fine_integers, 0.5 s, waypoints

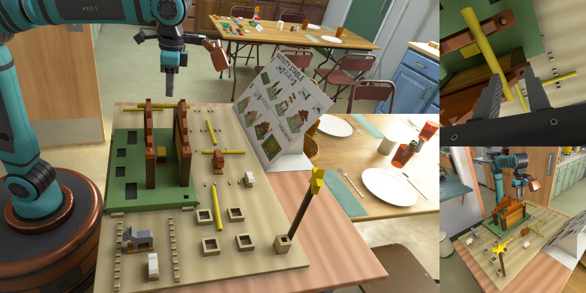R 613 -54 1146, 1 0 -100, -12 99 0, 30. Base. Camera 735 -804 1530, 5 80 -60, 99 4 14
61327,-5384,114642,-1901,31300,15,2962,0,0,0

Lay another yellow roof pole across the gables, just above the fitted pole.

69336,3329,107350,9646,29879,87,2962,3,6,-1
